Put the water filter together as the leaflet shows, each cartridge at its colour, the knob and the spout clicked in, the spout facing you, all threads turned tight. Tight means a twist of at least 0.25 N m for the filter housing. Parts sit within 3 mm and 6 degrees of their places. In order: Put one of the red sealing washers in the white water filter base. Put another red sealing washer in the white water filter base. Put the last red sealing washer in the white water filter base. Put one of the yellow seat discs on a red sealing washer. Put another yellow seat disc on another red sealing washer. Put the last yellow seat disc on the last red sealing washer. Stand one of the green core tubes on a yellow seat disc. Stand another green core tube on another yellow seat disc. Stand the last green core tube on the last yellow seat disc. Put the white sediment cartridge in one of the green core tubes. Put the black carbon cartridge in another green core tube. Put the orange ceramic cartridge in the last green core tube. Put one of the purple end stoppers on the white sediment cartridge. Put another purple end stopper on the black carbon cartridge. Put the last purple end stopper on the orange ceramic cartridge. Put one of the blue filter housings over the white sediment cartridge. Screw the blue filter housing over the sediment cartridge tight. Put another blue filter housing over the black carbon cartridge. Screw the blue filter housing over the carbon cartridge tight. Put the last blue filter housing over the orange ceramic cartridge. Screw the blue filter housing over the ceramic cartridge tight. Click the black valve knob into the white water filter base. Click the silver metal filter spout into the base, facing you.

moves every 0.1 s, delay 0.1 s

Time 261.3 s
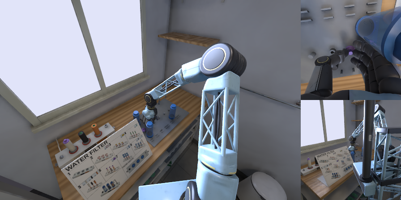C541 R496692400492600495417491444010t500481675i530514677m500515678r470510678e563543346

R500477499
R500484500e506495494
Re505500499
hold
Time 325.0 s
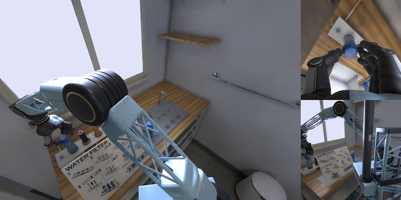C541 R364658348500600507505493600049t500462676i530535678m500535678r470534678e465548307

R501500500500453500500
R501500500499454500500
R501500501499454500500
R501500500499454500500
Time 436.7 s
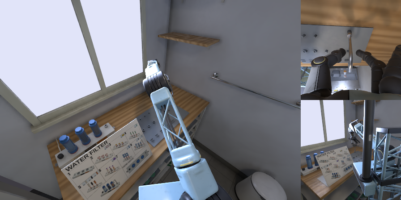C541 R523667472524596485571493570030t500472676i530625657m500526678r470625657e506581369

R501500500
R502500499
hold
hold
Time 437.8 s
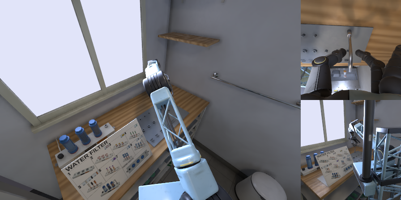C541 R524667472524596485571493570025t500475676i530625657m500523678r470625657e506580368

Rt500504500m500496500
Rt500504500m500496500
Rt500504500m500496500
Rt500504500m500496500
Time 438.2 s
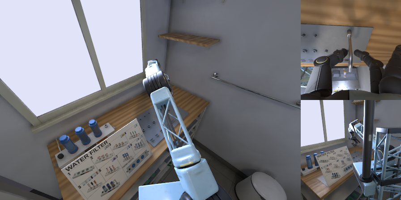C541 R524667472524596485571493570017t500479676i530625657m500519678r470625657e506580368

Rt500504500m500496500
Rt500504500m500496500
Rt500504500m500496500
Rt500506498m500491496
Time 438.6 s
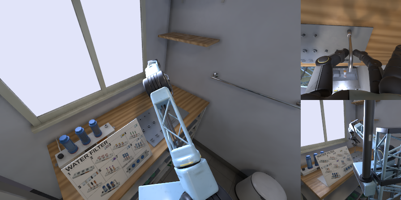C541 R524667472524596485571493570010t500482676i530625657m500515678r470625657e506580368

Rt500520490i500496503m500469483r500497503
Rt500532481i500493506m500452466r500493506
R500498500t500536477i500492507m500448461r500490508
R500496500i500492506r500492507
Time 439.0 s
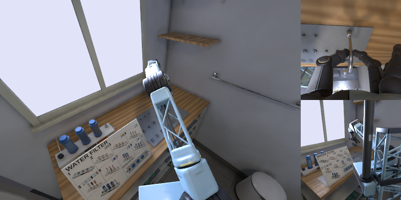C541 R524667472524596485571493570005t500485674i530620661m500513677r470620661e506580368

R500489500t500534479i500492506r500492506
R500480500i500492506r500492506
R500475500i500492505r500492505
R500477499i500492505r500494504
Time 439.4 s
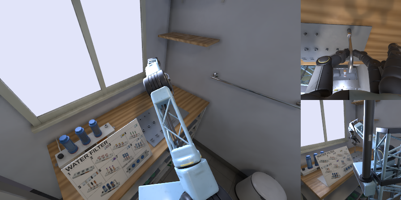C541 R523662472524596486571493570004t500486674i530612668m500513677r470611668e507579368

R500484500i500496503
Ri500495503r500496502
hold
Ri500499500
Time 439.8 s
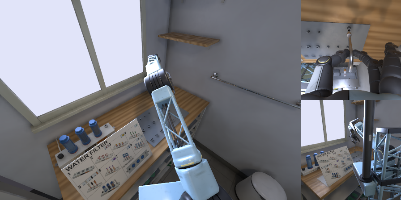C541 R523656472524596485571493570004t500486674i530603673m500513677r470603673e508577367

Ri500499500r500496502
R497498497i500499500r500496502
R492497493i500496502r500496502
R481495486500500499500
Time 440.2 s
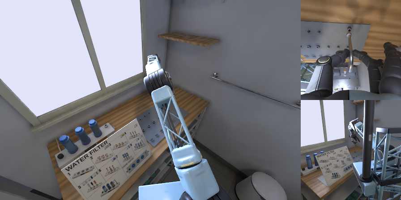C541 R523656471524596485571493570004t500486674i530601673m500513677r470600674e507577367

R469493478i500496502r500497501e476485483
R456491471499499499500
R449489464
R445490461i500498501r500498501
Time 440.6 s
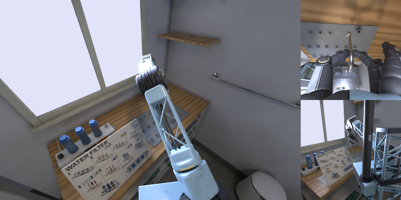C541 R509654462525596485571493570004t500486674i530598675m500513677r470597676e499570360

R443492460500500499500
R442494460
R443496460499500499500
R444497460499500499500
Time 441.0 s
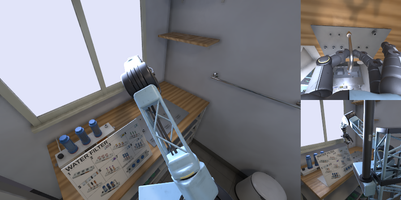C541 R486651446526596486570492571004t500486674i530596676m500513677r470595676e487561347

R444498460
R443499460499499499500e474495472
R443499460e474498473
R442500460499500499500
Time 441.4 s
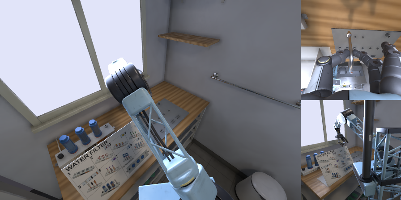C541 R459650429527595485570491571004t500486674i530596676m500513677r470595676e474557332

R443500460499500499500
R443499460
R443500460
R443500460499500499500
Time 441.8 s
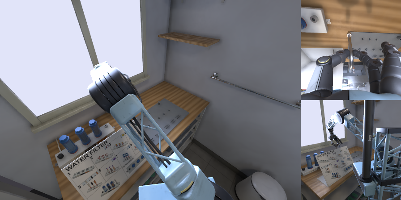C541 R436650413528595485570491571004t500486674i530596676m500513677r470595676e466557322

R444501460
R449502464
R458503469
R470505478
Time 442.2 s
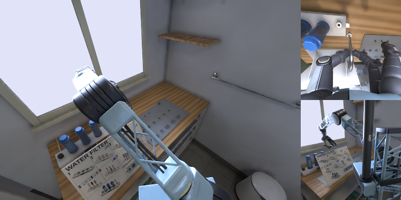C540 R415651398530594484569490571004t500486674i530596676m500513677r470595676e458561316

R481506486
R491504493500500500500
R497501498
hold
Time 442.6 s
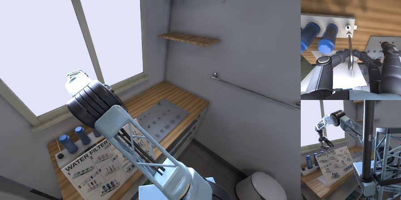C541 R409653394530594484569490571004t500486674i530596676m500513677r470595676e456562314

hold
hold
R495503503500499501500
R491506507
R492508507500499500500
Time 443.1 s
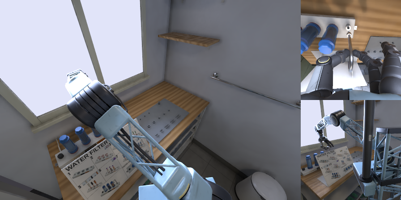C540 R408653395529594485569490572004t500486674i530596676m500513677r470595676e455564316

R497507504500499500500
R501506499
R503507498
R503507498
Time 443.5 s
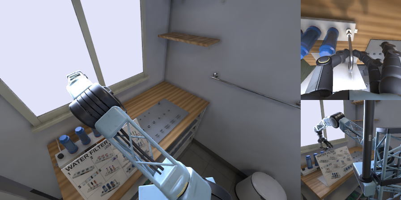C541 R406656397529594485568490573004t500486674i530596676m500513677r470595676e454566317

R503505498
R502504499
R501504499
R501503500
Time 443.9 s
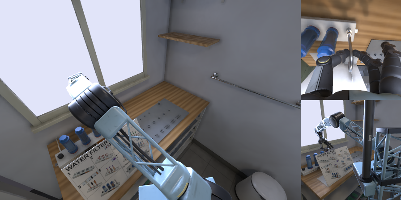C541 R407659396529594485568490573004t500486674i530596676m500513677r470595676e454566316

hold
hold
hold
R500502500
R499504500500500499500
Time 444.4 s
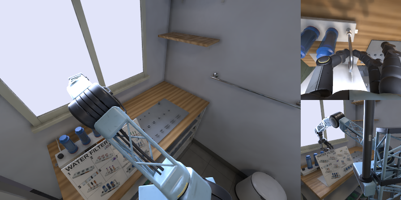C541 R407659396529594485568490573004t500486674i530596676m500513677r470595676e454566316

R499507501499500499500
R498510501499500499500
R500511501
R500510500e495506499
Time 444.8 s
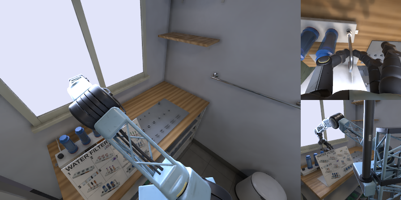C541 R407662396530594484568490573004t500486674i530596676m500513677r470595676e453568317

R500512500
R500513500
R500513500
hold
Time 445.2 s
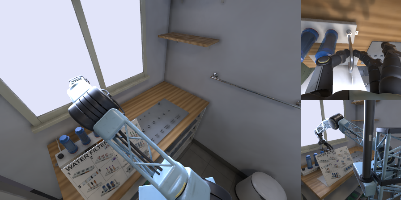C540 R406663397530594485568490573004t500487673i530596676m500514676r470595676e451570318

hold
R501509500
R501506500
R501503500
R501500500
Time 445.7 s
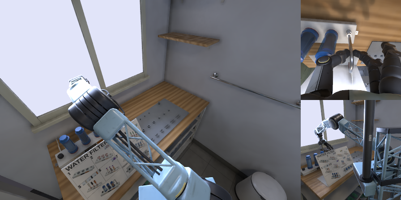C540 R407663397531594484568490573004t500487673i530596676m500514676r470595676e452569317

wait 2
Rt500532482i500499500m500450465r500499500
R500500500t500527486i500497501m500456472r500497501
R500499500t500523489i500496502m500462478r500495502
R501499500t500518492i500493503m500469484r500493503
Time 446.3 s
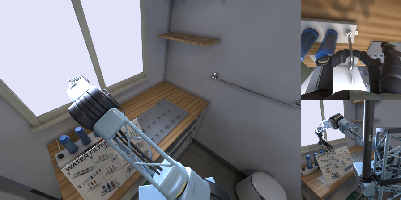C541 R407663396531594484568490573004t500486674i530594677m500514677r470593677e452569317

R501498499t500513495i500493503m500477490r500492503
Rt500508497i500496501m500485494
R501497500t500505498m500490496r500500499
R501496500t500504499i500503499m500492497r500505498
